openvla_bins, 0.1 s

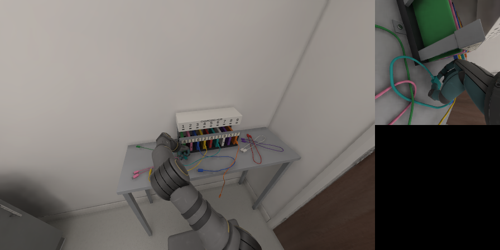R -11 207 777, 17 91 39, 81 -35 47, 5, tips 15 26 90, 15 50 91, 5 36 56. Base. Camera 1504, 0 -81 -59

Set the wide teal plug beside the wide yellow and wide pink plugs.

127 125 127 128 128 128 0 128 128 128 128 128 128 128 128 128 128 128 128
